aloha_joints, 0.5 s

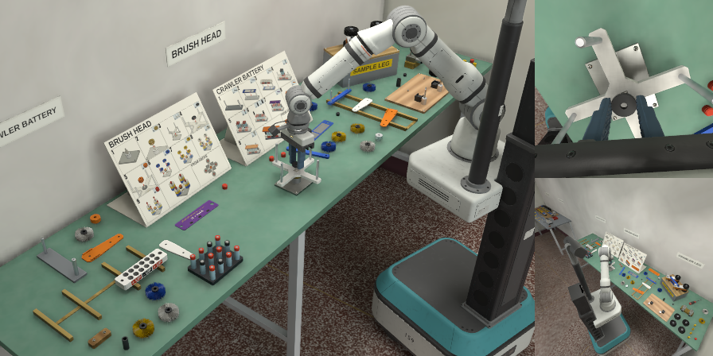R joints -63 40 91 0 49 -28, 329 524 80, 0 0 -100, 100 0 0, 30. Torso joints 416. Base. Camera -1015 1604 1239, 66 -48 -58, -58 -81 0
[-1.094, 0.691, 1.589, 0.006, 0.863, -0.482, 0.27, 0.416, 0.000, 0.000, 0.000]

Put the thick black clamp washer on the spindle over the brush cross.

[-1.095, 0.702, 1.590, 0.006, 0.851, -0.483, 0.24, 0.416, 0.000, 0.000, 0.000]
